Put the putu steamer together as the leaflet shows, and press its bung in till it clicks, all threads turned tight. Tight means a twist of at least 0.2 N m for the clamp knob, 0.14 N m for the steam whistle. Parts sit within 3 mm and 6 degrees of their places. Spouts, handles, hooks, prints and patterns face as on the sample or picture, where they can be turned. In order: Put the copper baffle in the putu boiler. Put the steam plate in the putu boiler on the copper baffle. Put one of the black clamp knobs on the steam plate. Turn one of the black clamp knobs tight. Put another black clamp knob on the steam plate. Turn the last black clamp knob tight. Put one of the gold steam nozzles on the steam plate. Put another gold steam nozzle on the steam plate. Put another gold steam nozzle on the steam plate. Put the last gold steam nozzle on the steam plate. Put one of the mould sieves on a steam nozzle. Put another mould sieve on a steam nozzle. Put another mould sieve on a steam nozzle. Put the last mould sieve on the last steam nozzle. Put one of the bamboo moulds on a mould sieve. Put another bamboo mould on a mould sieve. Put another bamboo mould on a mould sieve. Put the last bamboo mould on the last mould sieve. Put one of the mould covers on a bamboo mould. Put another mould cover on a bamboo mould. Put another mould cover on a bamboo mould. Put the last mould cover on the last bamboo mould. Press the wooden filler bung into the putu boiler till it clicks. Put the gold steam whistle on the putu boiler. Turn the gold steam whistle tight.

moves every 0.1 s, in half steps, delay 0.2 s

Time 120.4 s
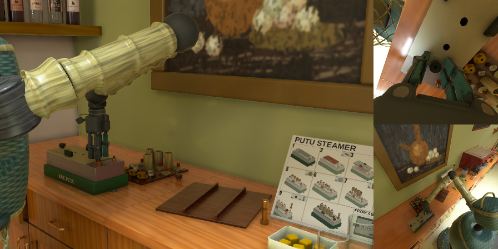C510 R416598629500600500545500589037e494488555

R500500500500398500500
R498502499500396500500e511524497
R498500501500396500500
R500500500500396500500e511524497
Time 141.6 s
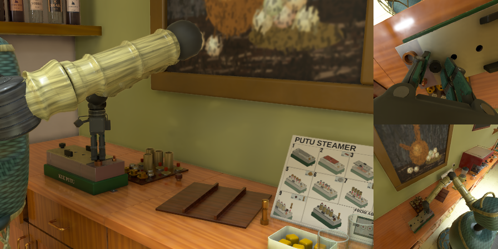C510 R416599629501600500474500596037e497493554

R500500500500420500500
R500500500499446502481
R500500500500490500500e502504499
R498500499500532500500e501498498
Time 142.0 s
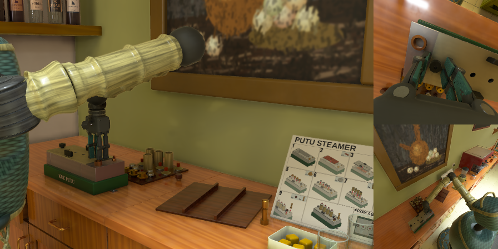C510 R416599629501600500421501561037e499497554

R498500501500554500500
R498500501500564500500e496488501
R498498501500566500500
R498498501500566500500e493488502
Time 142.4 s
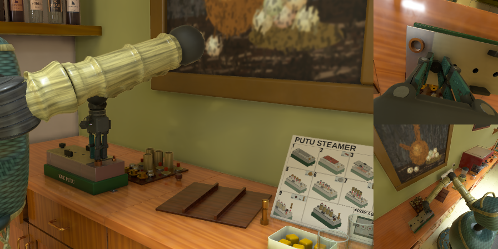C510 R416599629500600500437500578022e498496554

R498498501500566500500
R498498501500566500500e493486502
R498498501500564500500
R498498501500564500500e493486502
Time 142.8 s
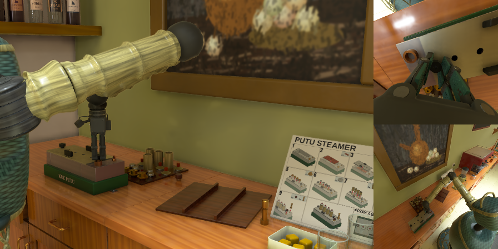C510 R416599629500600500482500598022e497494554

R498498501500566500500
R498498501500566500500e491484504
R498498501498564499500
R498498501498562499500e491486504
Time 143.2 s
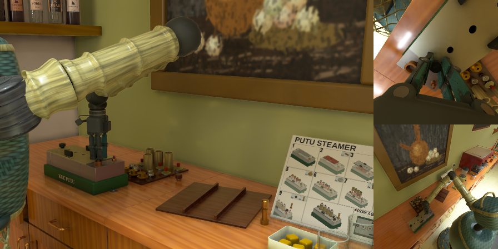C510 R416599629500600500531500595022e496490554

R498498501500548500500
R500500500500498500500
hold
hold
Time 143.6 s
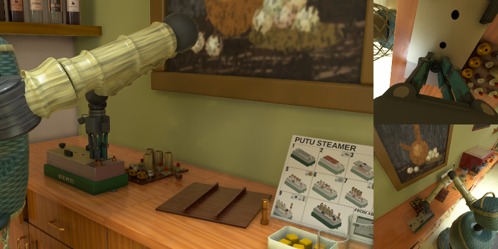C510 R416599629500600500563500578022e494487555

hold
hold
R500500500500508500504
R500500500500520500500
R500500500500534500500e498494501
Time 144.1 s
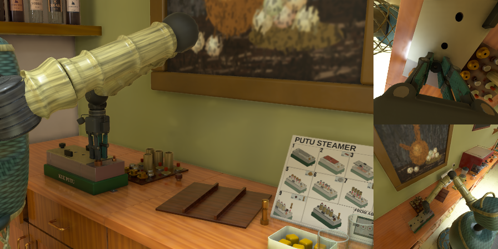C510 R416599629500600500557500582022e494487555

R500500500500544500500
R500500500500540500500
R498500499498530499500e495494503
R500500500498516499500
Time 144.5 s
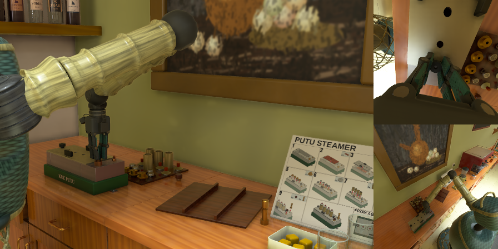C510 R416599629500600500576500565022e493486555

hold
R500500500500504500500
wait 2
R500500500500502500515
hold
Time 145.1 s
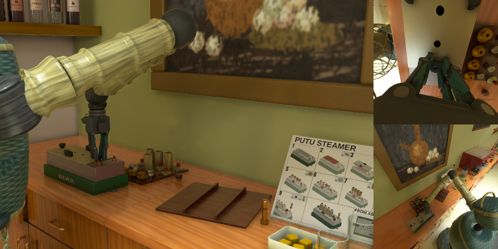C510 R416599629500600500582500558021e492485555

hold
hold
hold
hold
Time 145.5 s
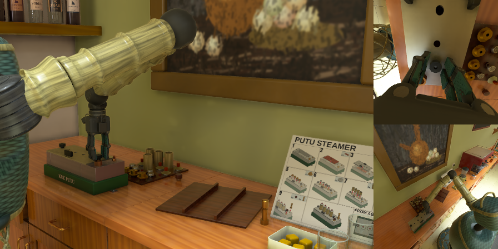C510 R416599629500600500582500557037e492485555

R498488499
R499474502
R501456511500498500500e499482487
R506448524500496500506e498486491
R516470556500492500500e495504511
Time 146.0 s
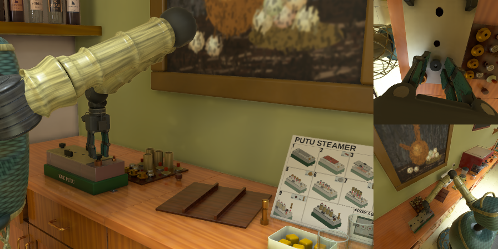C510 R416596629500600500582500557037e492483555

R524500586500490500500e488528536
R529522599500488500500e485542548
R528526601500486500500e482546549
R527528597502486501500e480548550
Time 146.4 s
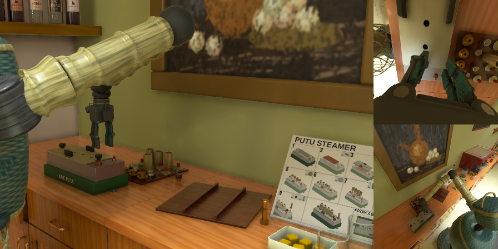C510 R419590640500600500579500561043e491484557

R528534595502488501500e478552550
R524552579502488499500e481556545
R515568558502488499500
R508566531502490499500
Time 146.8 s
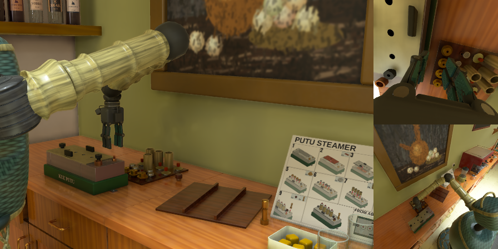C510 R425596661499600499573501569043e486495568

R502552509
R500534500502498499500
R500522500e503520503
R500516500e504516501
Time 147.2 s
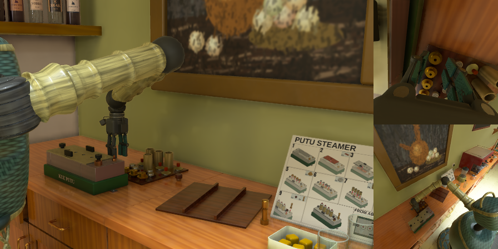C510 R427609669500600499568500573043e483504574

R500512500e502508501
R498506499e499504502
R498504499e499504502
hold
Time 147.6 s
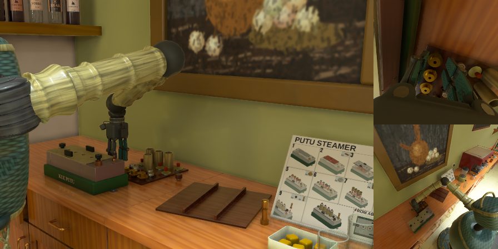C510 R427613669500600500568500574043e484507575

R500502500
hold
hold
R501512498
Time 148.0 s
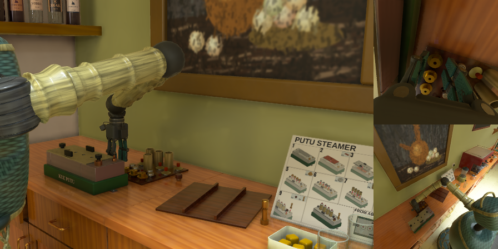C510 R427613669500600500568500574043e484508575

R504526495
R504532495499500502500
R502526499
R500514500
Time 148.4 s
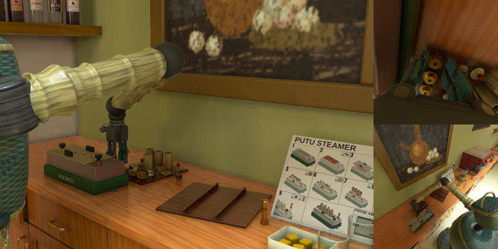C510 R427616669500600500567500574043e484509575

hold
hold
R500500500500500500478
R500500500
